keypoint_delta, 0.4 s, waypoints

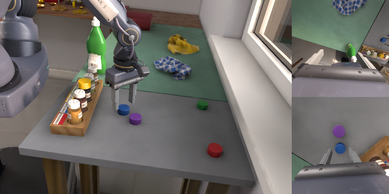R -35 420 655, 0 100 0, -74 0 -67, 54. L -100 148 1035, 0 100 0, 13 0 -99, 110. Base. Camera 1259, 4 52 86, 100 -8 0

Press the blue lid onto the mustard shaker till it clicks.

R500524499 L500500500 B500500500
